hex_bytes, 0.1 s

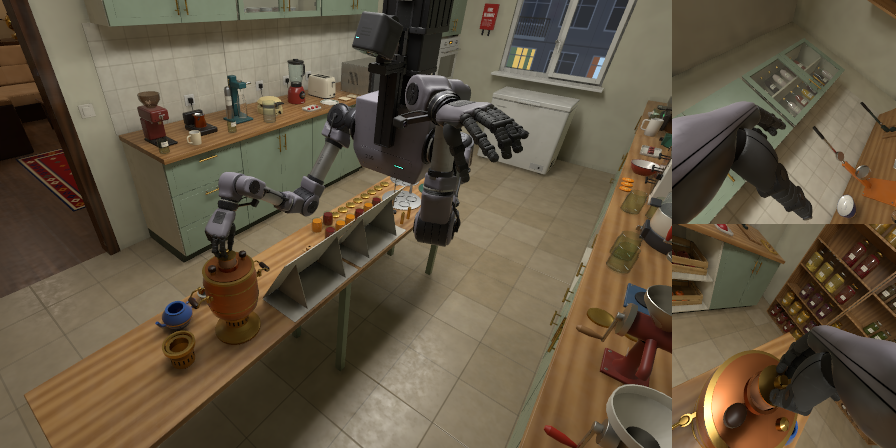R -334 747 942, -3 100 -1, -27 -2 -96, 24, tips 15 27 124, 22 66 125, 5 67 125, -12 42 58, -27 39 52. L 255 249 567, 35 69 -63, -8 69 71, 96, tips 15 12 123, 26 -105 124, 5 -106 125, -16 -106 122, -40 -102 103. Base. Camera 1117, 2 55 83, 100 -4 0

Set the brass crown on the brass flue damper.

8008007F4800800800B8C8008008008008008008008008008027FE8107F67F4809800800800800800800000800800800800800800800800800800800800800800800800800800
